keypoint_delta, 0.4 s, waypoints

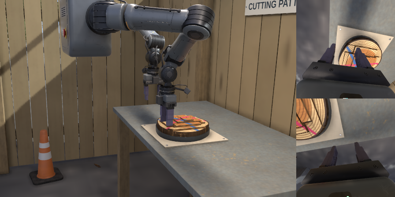R 85 388 1320, 0 100 0, 33 0 -94, 56. L 30 349 1627, 1 100 0, 94 0 33, 62. Base. Camera 520, 0 21 98, 100 -1 0

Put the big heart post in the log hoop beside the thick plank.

R500500500500501500500500500 L425501544499500501499499501 B500500500
